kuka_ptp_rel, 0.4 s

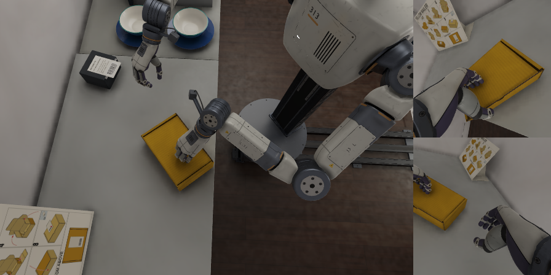R joints 47 68 -53 111 67 -53 36, 541 -277 943, -4 26 -97, 99 15 0, 30, tips 15 25 125, 21 70 125, 4 69 125, -13 70 122, -27 72 109. L joints 55 15 -67 95 29 -91 65, 550 -12 878, -13 0 -99, -99 1 13, 69, tips 15 -4 125, 21 -88 125, 4 -89 125, -13 -90 122, -27 -90 109. Torso joints 708. Base. Camera 662 229 1728, -19 -26 -95, -83 55 1

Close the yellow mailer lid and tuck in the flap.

R: PTP_REL {A1 -4.88, A2 1.33, A3 0.13, A4 5.90, A5 -26.65, A6 -1.15, A7 22.20}
R: GRIP(30.1)
L: PTP_REL {A1 0.48, A2 0.01, A3 0.43, A4 0.71, A5 0.41, A6 -0.99, A7 -0.01}
L: GRIP(70.8)
L: SET_index({index_x 0.2, index_y -1.0, index_z 0.0})
L: SET_middle({middle_x -0.3, middle_y 0.4, middle_z 1.0})
